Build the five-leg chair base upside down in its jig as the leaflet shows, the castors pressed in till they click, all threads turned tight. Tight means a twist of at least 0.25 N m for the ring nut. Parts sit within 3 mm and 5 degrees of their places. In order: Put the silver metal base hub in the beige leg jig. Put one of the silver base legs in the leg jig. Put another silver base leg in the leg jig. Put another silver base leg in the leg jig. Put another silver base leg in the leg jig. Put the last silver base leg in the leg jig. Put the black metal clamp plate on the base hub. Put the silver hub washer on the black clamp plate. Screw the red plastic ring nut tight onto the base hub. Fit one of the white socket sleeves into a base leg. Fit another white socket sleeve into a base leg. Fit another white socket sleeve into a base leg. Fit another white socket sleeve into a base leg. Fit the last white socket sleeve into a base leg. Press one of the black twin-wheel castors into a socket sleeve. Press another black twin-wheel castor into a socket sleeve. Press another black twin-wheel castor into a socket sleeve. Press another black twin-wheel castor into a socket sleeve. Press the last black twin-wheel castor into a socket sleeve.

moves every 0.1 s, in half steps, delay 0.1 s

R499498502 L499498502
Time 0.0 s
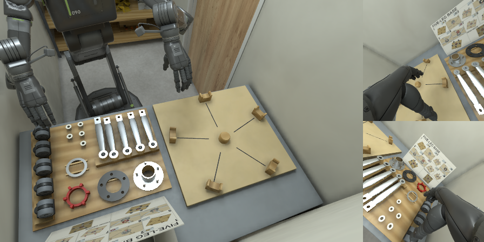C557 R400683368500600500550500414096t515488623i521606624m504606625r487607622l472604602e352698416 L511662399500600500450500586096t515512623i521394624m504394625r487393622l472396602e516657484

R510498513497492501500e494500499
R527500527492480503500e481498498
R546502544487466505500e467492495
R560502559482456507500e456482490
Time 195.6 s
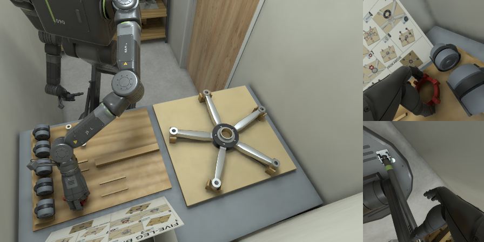C557 R359824493564554554432572509096t515488623i521606624m504606625r488607622l472604602e352713506 L427735306500600500466500594072t515500624i524412625m506413625r490460565l479461559e472659382

L500478500t500477500i499513500m500512499r500500497l501500497
L500460500r500500497
L501446498l500500497
L501444498t501476499r499500497
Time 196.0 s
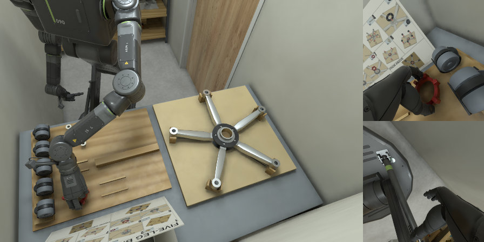C557 R359824493564554554432572510096t515488623i521606624m504606625r488607622l472604602e352713506 L427731306500600500466500594071t515499625i524413625m506413625r491460561l480461555e474657382

L500454500
L500470500r500499498l500499498
hold
hold
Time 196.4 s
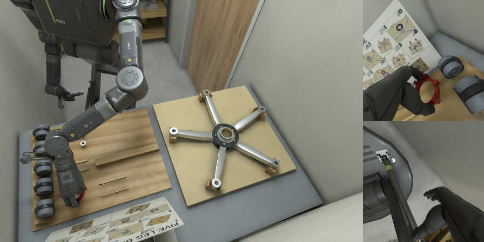C557 R359824493564554554432572509096t515488623i521606624m504606625r488607622l472604602e352713506 L427721306500600500466500594071t515499625i524413625m506413625r490460558l479461553e477653381

Lr499499499l500499499
hold
B499504503
Lr500499499l500499499 B495514513
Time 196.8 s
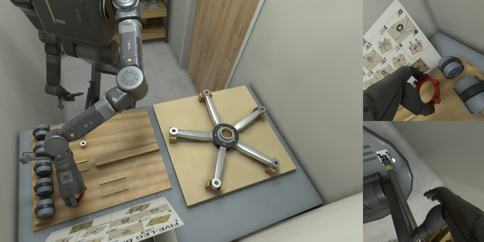C557 R359824493564554554432572509096t515488623i521606624m504606625r488607622l472604602e352713506 L427721306500600500466500594071t515499624i524413625m506413625r490459557l478459551e477653381

B489528527
B484540540
B480549548
B479553551
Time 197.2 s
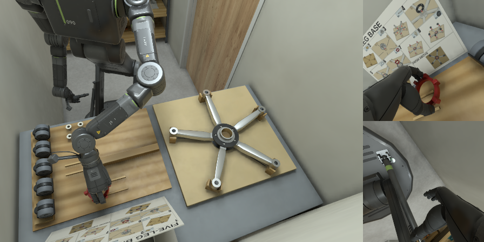C557 R371824491560554560431573503096t515488623i521606624m504606625r488607622l472604602e361713504 L456721311501600500458500591071t515499624i524413625m506413625r490458556l478459551e494653388

L498496504 B480551548
B483544543
B487532532
B493518519
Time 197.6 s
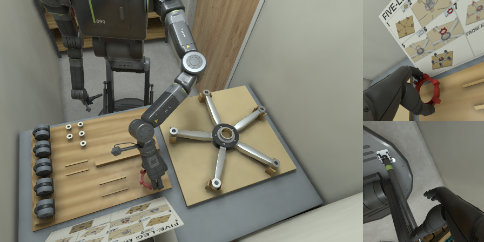C557 R391824491550554567431572494096t515488623i521606624m504606625r488607622l472604602e379713502 L501721325499600500446500584071t515499624i524413625m506413625r490458556l478459551e528653406

hold
hold
L498500495501500498500
hold
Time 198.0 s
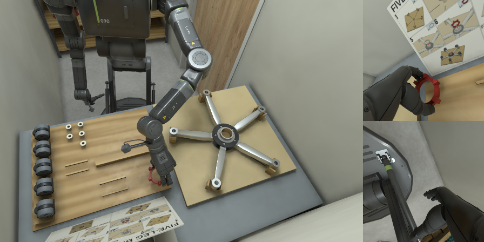C557 R392824490549554568432572492096t515488623i521606624m504606625r488607622l472604602e383713501 L504721326500600500444500583071t515499624i524413625m506413625r490458556l478459551e534653411

L510500502
hold
hold
hold
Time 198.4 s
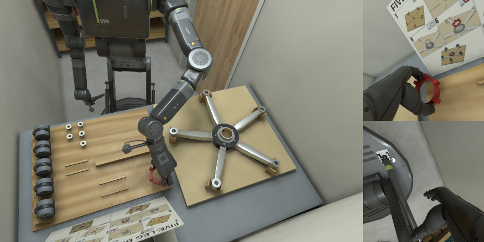C557 R393824490549554568431572492096t515488623i521606624m504606625r488607622l472604602e383713502 L506721327500600500444500583071t515499624i524413625m506413625r490458556l478459551e535653411

hold
L513492510500494500500
L531484520500488500500
L551474533500480500500
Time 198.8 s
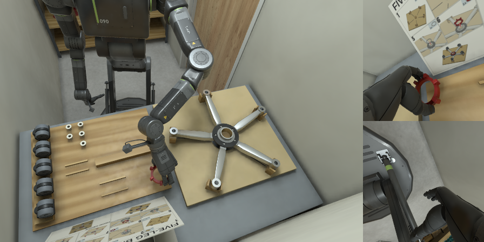C557 R393824490549554568431572492096t515488623i521606624m504606625r488607622l472604602e383713502 L508720329500600500441500581071t515499624i524413625m506413625r490458556l478459551e538652412

L566470544500474500500
L583468556500466500500
L588470562500462500500e566480540
L592472564500462500500e564478543
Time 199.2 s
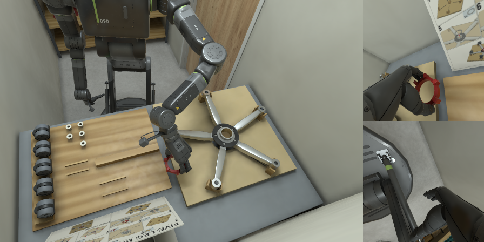C557 R393824490549554568431572492096t515488623i521606624m504606625r488607622l472604602e383713502 L522714338500600500426500567071t515499624i524413625m506413625r490458556l478459551e547650417

L594472565502460501500e561480546
L594476565502460501500e555486548
L594478565503460499500e552488551
L596482566503460499500e550490555
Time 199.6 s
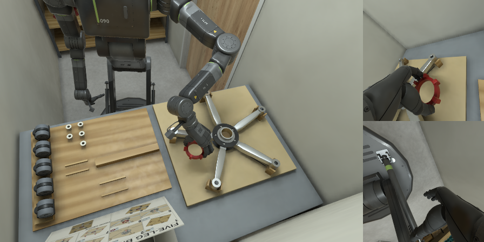C557 R393824491549554568431572492096t515488623i521606624m504606625r488607622l472604602e383713501 L542709352500600499410500543071t515499624i524413625m506413625r490458556l478459551e560646427

L594486565500460500500e545490552
L594492565500460500500e540492552
L592498564503460499500e536492553
L584504558503464499500
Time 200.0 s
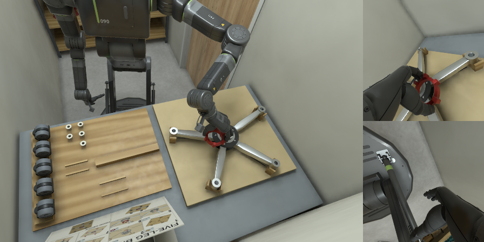C557 R393824490549554568431572492096t515488623i521606624m504606625r488607622l472604602e383713502 L562707367500600499401500515071t515499624i524413625m506413625r490458556l478459551e570644439

L571508548501470498500
L552510536500478500500
L533506523500486500500
L517504512501492498500
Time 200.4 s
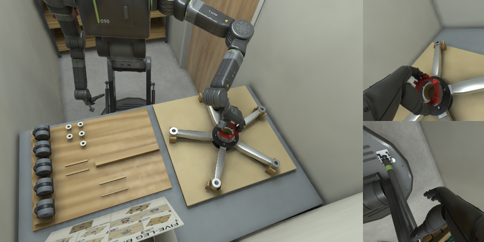C557 R393824491549554568431572492096t515488623i521606624m504606625r488607622l472604602e383713502 L577709377500600500400500494071t515499624i524413625m506413625r490458556l478459551e576644449

hold
hold
hold
hold
hold
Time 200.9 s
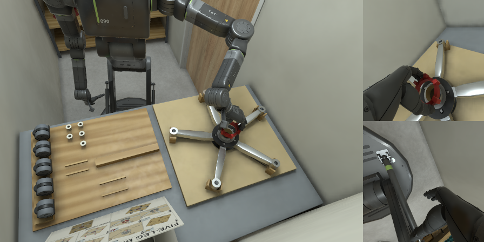C557 R393824491549554568431572492096t515488623i521606624m504606625r488607622l472604602e383713502 L578709378501600500400501493071t515499624i524413625m506413625r490458556l478459551e576644449

L497496497
hold
hold
L497498497
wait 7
L504508502500500509500
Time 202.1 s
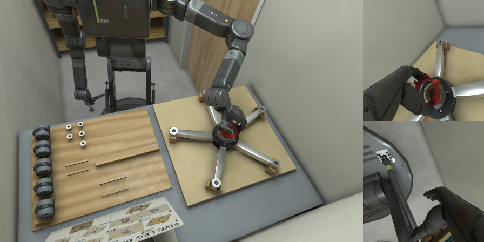C557 R393824491549554568431572492096t515488623i521606624m504606625r488607622l472604602e383713502 L578709377501600500400501493071t515499624i524413625m506413625r490458556l478459551e576644449

L507520503501500518500
L506528502500500515500
L502528501
L498522499
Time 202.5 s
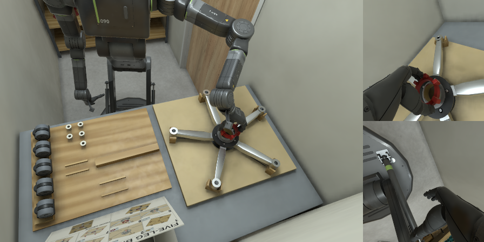C557 R393824491549554568431572492096t515488623i521606624m504606625r488607622l472604602e383713502 L579713378492600500401492493071t515499624i524413625m506413625r490458556l478459551e576645450

L496512498
L494506498
L493502497
L490500498
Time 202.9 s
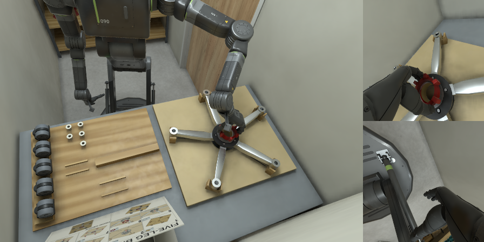C557 R393824491549554568431572492096t515488623i521606624m504606625r488607622l472604602e383713502 L578717378491600500401491493071t515499624i524413625m506413625r490458556l478459551e576646450

L492498499
L492500499500500496500
L492500499500500489500
L494500498501500487500
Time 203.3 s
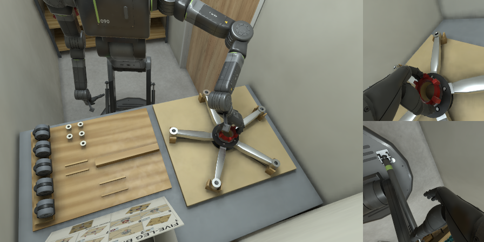C557 R393824491549554568431572492096t515488623i521606624m504606625r488607622l472604602e383713502 L577717378493600500401493493070t515498625i524412625m506413625r490458556l478459551e576647450

L496502498502500490500
L498504499501500494500
L500506500
hold
